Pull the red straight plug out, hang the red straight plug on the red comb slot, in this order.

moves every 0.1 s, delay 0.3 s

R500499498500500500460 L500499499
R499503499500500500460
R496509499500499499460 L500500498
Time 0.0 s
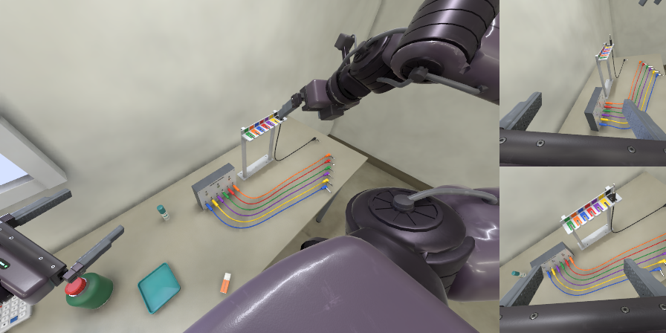C548 R530568354469576557595518527110e609530270 L425578289535524590583536458110e404605167

R490518500500497498500
R484529501499496498460
R481538502499495498460
R478543502499494497460
R477544502499494497464
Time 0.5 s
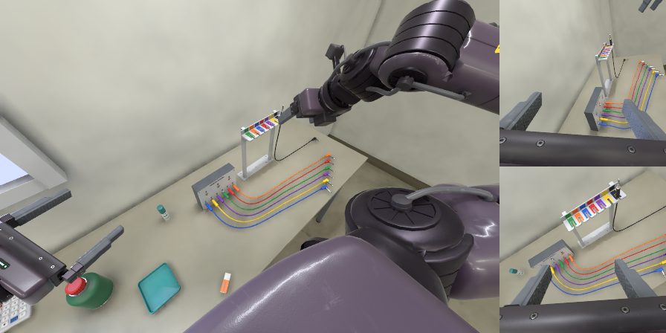C548 R527574355469577556594516530079e609530273 L425578289535524590583536458110e404605168

R477545502499494497500
R477545501499494497500
R477544501499494497500
R477544502499494496500
R477545502499494496500
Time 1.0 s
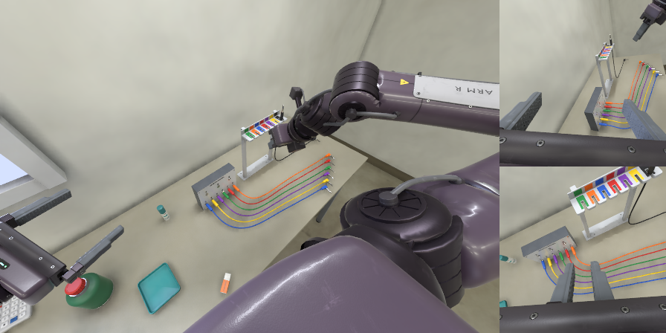C548 R514599356468580550591512540021e605532290 L425578289535525590583535458110e404605167

R477545502499494497500
R477544502500494497500
R478544503500494497500
R479544504499494497500
R479545505499494497500
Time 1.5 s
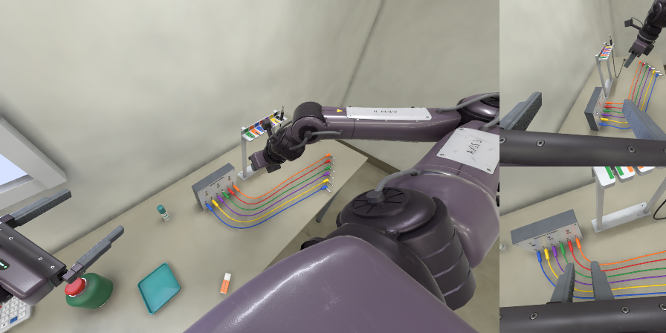C548 R501624358468584544586507550021e597546311 L425578289535525590583535458110e404605167

R479545506499494497500
R480544508499494497500
R481545508499494497500e474530510
R482542508499494497500
R483538509499495498500
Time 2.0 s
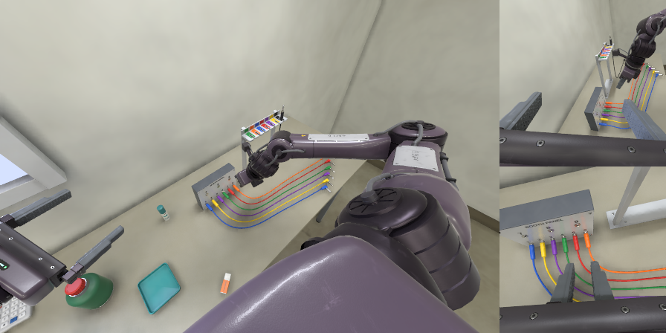C548 R489650362468587539580503559021e585567321 L425578289535525590583535458110e404605167

R487530507500496498500
R492519504500497499500
R496508502
hold
hold
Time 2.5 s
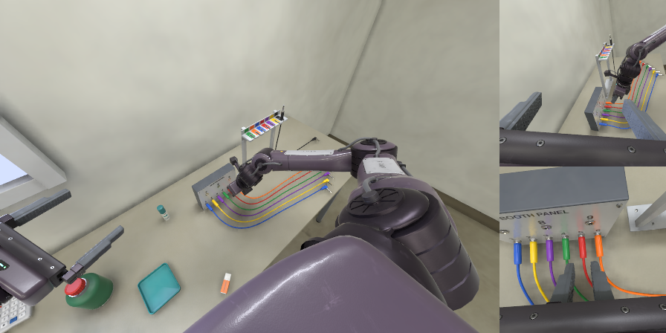C548 R481671366470589534574500567021e572581324 L425578289535525590583535458110e404605167

hold
hold
hold
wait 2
R501498499
hold
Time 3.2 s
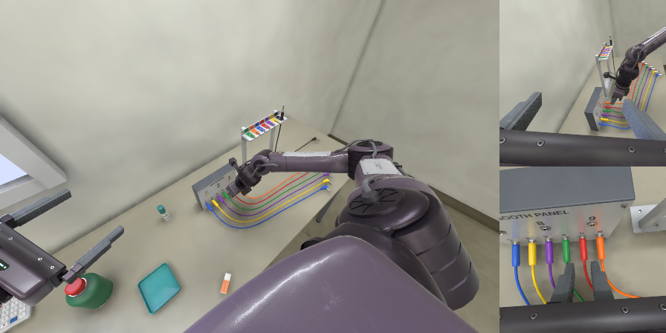C548 R480672367469589534574500567021e571583324 L425578289535524590583535458110e404605167

hold
R499500499
R497503502
R494508507
R491514511500499499500
R489519513
R490520512
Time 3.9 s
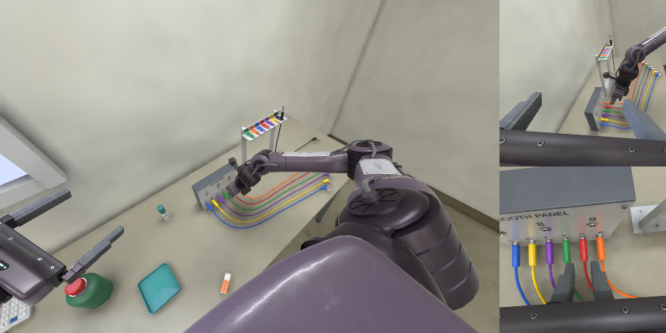C548 R479673367469589534574500567021e570583325 L425578289535524590583535458110e404605167

R492518509
R494514506
R496510503
R499505501
hold
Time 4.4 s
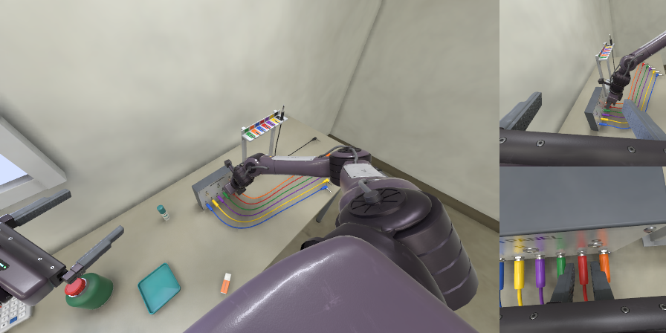C548 R474683374470589533573500568021e561589325 L425578289535525590583535458110e404605167

hold
hold
R500499499501500500479
hold
R501500499500500500500
hold
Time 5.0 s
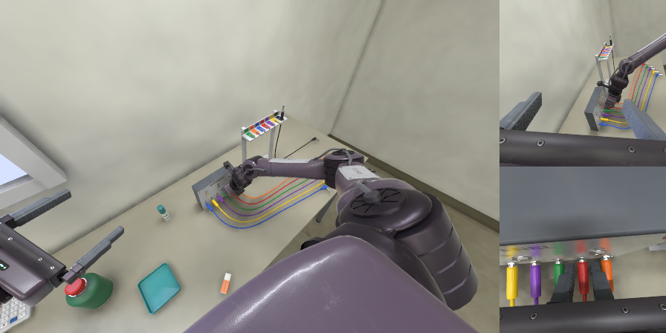C548 R473686375469589533573500568021e558591325 L425578289535524590583535458110e404605167

R500499499
hold
R501499498
R504499495
R507499492
R511499487
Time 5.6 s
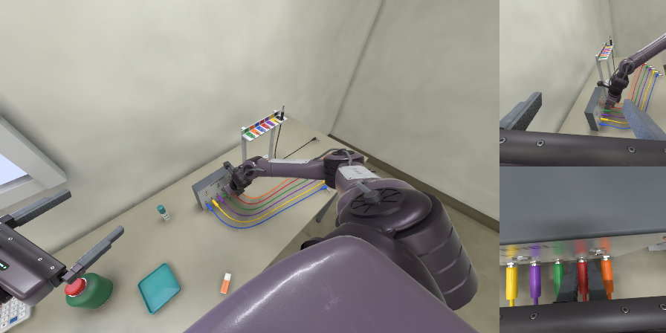C548 R473686375469589534573499568012e558591325 L425578289535524590583535458110e404605167

R515499482
R519499477
R518499479
R511499487
R505500494
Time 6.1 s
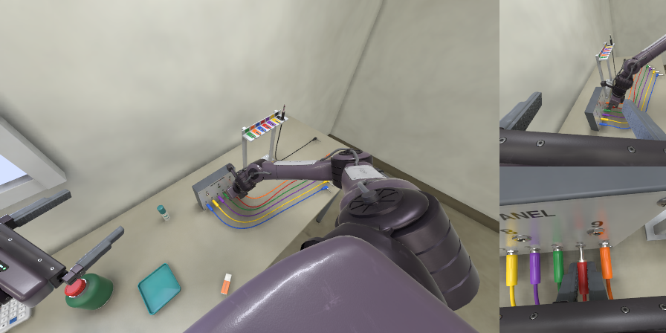C548 R478686370469589534574499568012e563590323 L426578288535525590583535458110e405605166

R502501498
hold
hold
hold
hold
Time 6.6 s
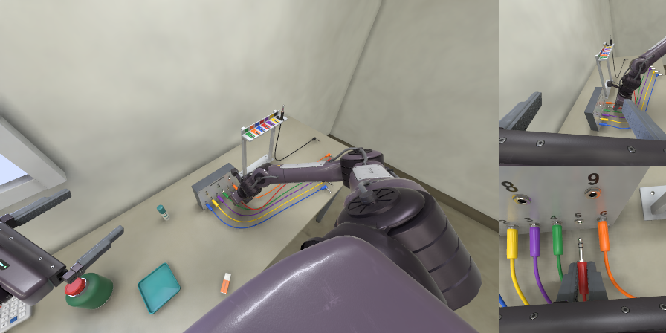C548 R481686366470589534573500568012e568588323 L425578289535525590583535458110e404605167

R501494499502501501500
R502488500504501503500
R504479501508501506500
R507471502511502508500
R510466503514502509500
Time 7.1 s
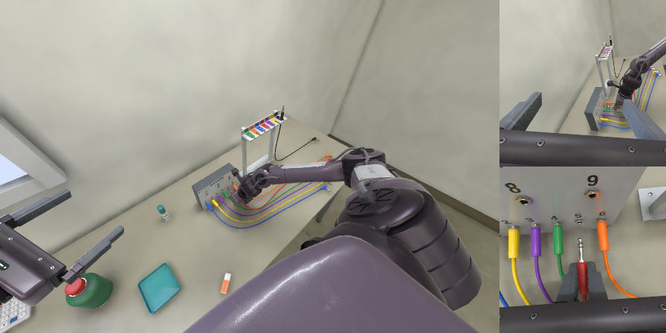C548 R482684366469588536574499567012e569587323 L425578289535524590583535458110e404605167

R511464505515502510500
R512464508515503511500
R514465510515503511500
R516466512516503510500
R517466513516503510500
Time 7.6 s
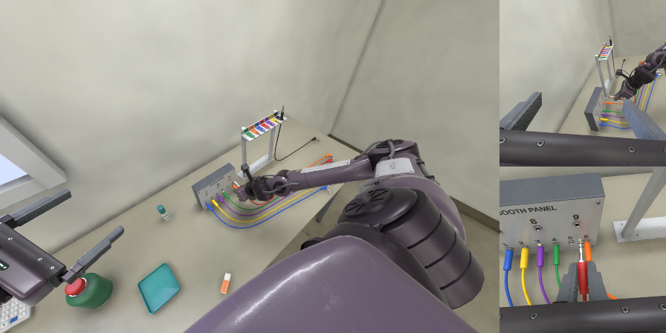C548 R486668368458572555577496564012e581578320 L425578289535524590583536458110e404605167

R519466515516503511500
R520466516516502511500
R521468516516502510500
R522468517516503510500
R523468518516503510500
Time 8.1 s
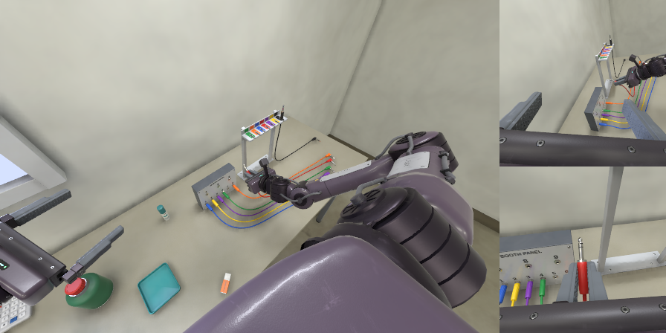C548 R496649375450544575581494558012e589570316 L425578289535524590583535458110e404605167

R524469519516503510500
R524470519516503511500
R523470519516503511500
R523470519516503510500
R522471518516503510500
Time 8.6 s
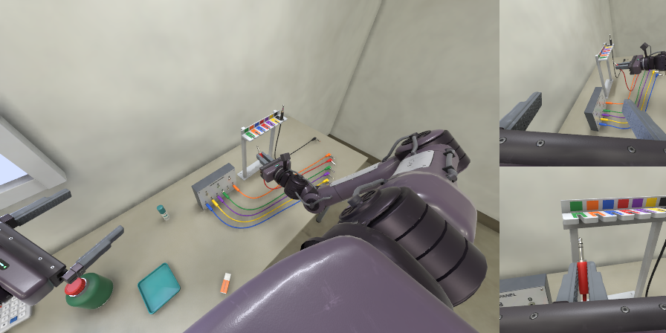C548 R507634384448514585585494553012e591568315 L425578289535524590583535458110e404605167

R520471519516503511500
R517472519515503511500
R512476519514503509500
R507480518513503508500
R502487514509502506500
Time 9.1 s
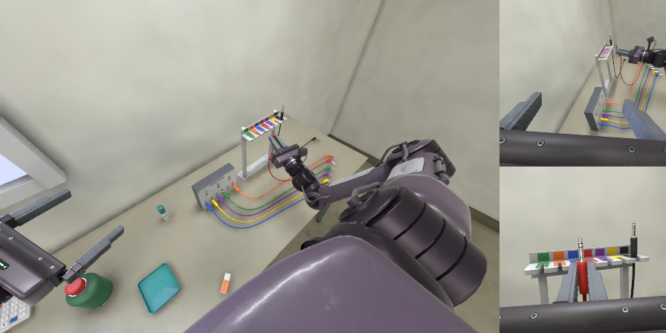C548 R519618396454478586588497547012e589574315 L425578289535525590583535458110e404605167

R497493509505501504500e489518499
R497497503502501502500e494512497
hold
hold
hold
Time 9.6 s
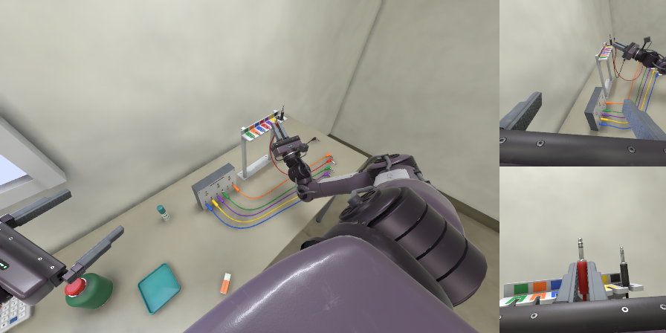C548 R522609405461455581590500543012e582585314 L425578289535525590583535458110e404605167

hold
R495499503
R491499508501499500500e494511498
R488499511e492514497
R488500512e490513498
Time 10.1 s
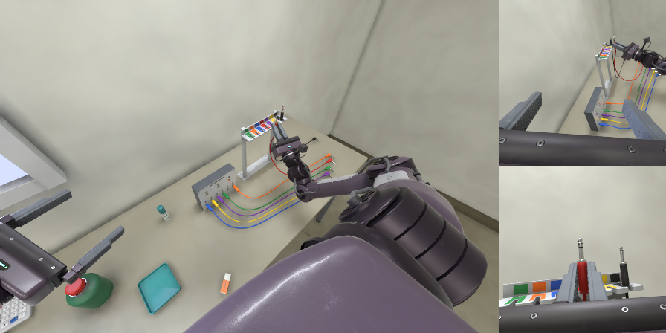C548 R522610405462455581591500543012e582586314 L425578289535525590583536458110e404605167

R488499511
R489500509
R493501506
R497503502
hold
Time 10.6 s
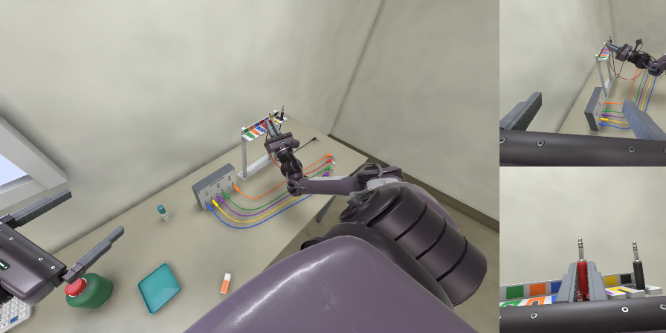C548 R515610412461454580590500543012e578592314 L425578289535525590583535458110e404605167

hold
hold
hold
hold
R500499498
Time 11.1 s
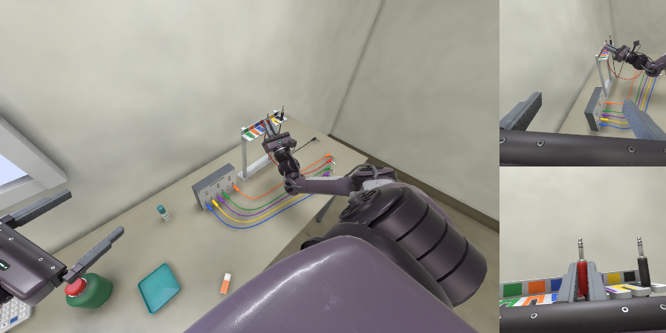C548 R514611413461454580590500543012e575594314 L425578289535525590583536458110e404605167

hold
hold
R500499498500500500517
hold
hold
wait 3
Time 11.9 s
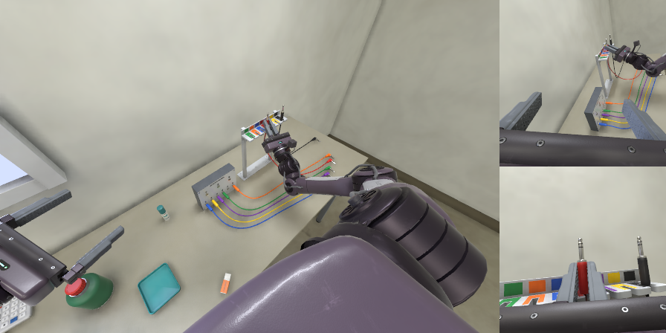C548 R514611413461455580590500543016e575594314 L425578289535525590583535458110e404605167

R501498496
R503498492
R507498485e511499493
R511497477e517499487
R513496471e520497484
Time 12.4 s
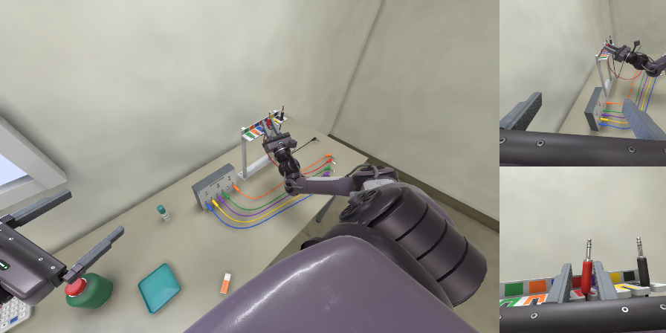C548 R515611412461455580590500543029e576594314 L425578289535525590583535458110e404605167

R513496470e519496484
R511497475e515497487
R507497483e509498491
R504498490e504499495
Re501500498
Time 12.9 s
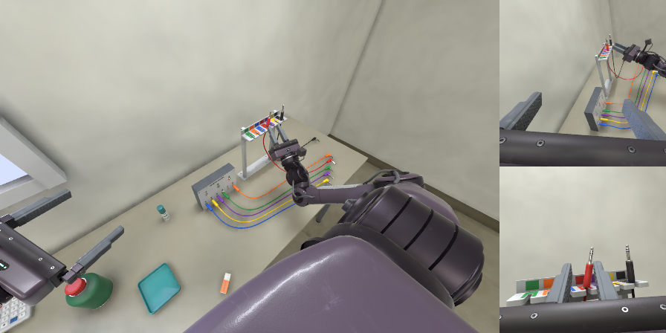C548 R521610400461455581590500543029e585591307 L425578289535524590583536458110e404605167

R500499498
hold
hold
hold
hold
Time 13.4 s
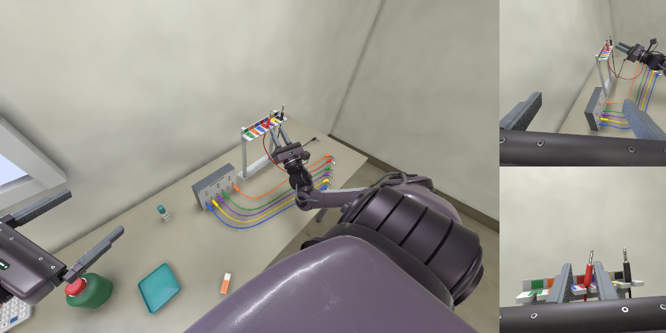C548 R522610396461455580590500543029e588590304 L425578289535525590583535458110e404605167

hold
hold
hold
hold
hold
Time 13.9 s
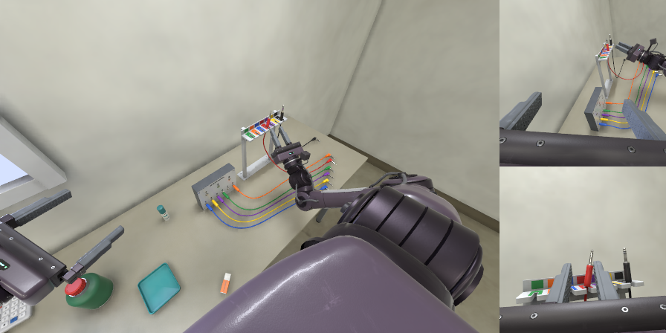C548 R522610396462455580590500543029e588591305 L425578289535525590583535458110e404605167

done
